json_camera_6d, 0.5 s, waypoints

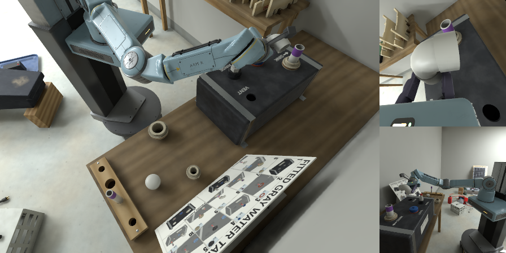R 267 -246 667, 68 -22 70, 49 85 -20, 42. Camera 729, -1 -51 -86
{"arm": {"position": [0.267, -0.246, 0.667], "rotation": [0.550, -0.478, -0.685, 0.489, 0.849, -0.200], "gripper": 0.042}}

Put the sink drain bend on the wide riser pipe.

{"arm": {"position": [0.360, -0.332, 0.718], "rotation": [0.287, -0.641, -0.712, 0.545, 0.721, -0.429], "gripper": 0.033}}
